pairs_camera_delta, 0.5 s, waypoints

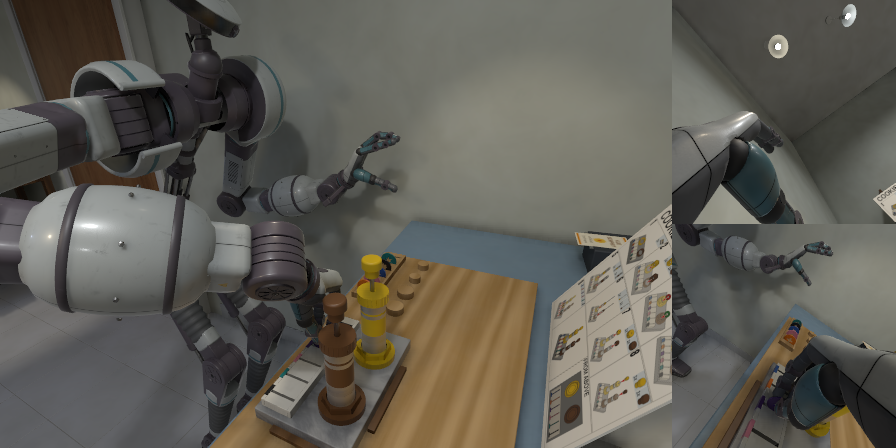R -28 194 689, 7 89 45, 46 -43 78, 0, tips 21 49 153, 33 67 154, 8 67 154. L 160 -169 1094, 87 17 -47, 8 88 48, 119, tips 21 14 152, 30 -130 154, 6 -130 154. Base. Camera 543, -5 -91 -40

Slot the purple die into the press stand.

R: position x=+0 y=+4 z=+2 rotation rx=+0.0 ry=-0.3 rz=-0.2 thumb thumb_x=+0 thumb_y=-2 thumb_z=+0 index index_x=+0 index_y=+2 index_z=+0 middle middle_x=+0 middle_y=+2 middle_z=+0 | L: position x=+0 y=+0 z=+0 rotation rx=-0.1 ry=-0.1 rz=+0.5 thumb thumb_x=+0 thumb_y=+0 thumb_z=+0 index index_x=+0 index_y=+0 index_z=+0 middle middle_x=+0 middle_y=+0 middle_z=+0 | base forward=+0 left=+0 turn_left=+0.0
